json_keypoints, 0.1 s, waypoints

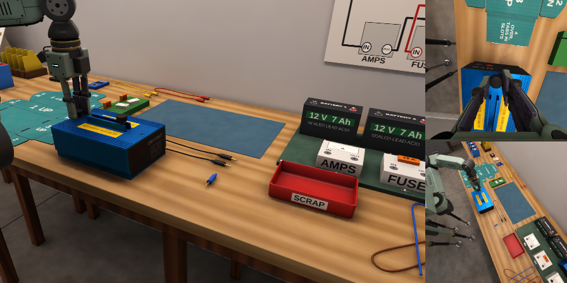R 537 96 906, 0 0 -100, 99 11 0, 23. Base. Camera 9 -541 1209, 80 39 -45, 45 -89 3
{"arm": {"points": [536.9, 95.7, 1025.5, 514.9, 93.2, 905.6, 558.1, 98.1, 905.4]}, "base": [0.0, 0.0, 0.000]}

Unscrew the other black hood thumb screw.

{"arm": {"points": [537.1, 95.4, 1026.1, 527.6, 91.3, 906.2, 546.0, 99.2, 906.1]}, "base": [0.2, -0.4, 0.000]}
